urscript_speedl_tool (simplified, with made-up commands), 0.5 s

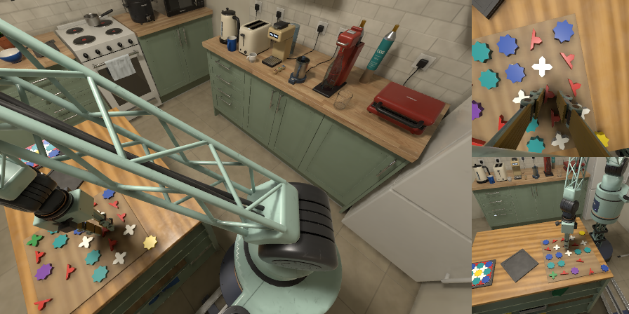R -537 781 208, 0 100 0, 93 0 38, 36. Base. Camera 821, 0 81 58, 100 0 0

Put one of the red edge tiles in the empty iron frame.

speedl(in_tool([0.000, 0.000, 0.001, 0.00, 0.00, 0.02]), a=5)
rq_move(231)
set_base([0.000, 0.000, 0.000])
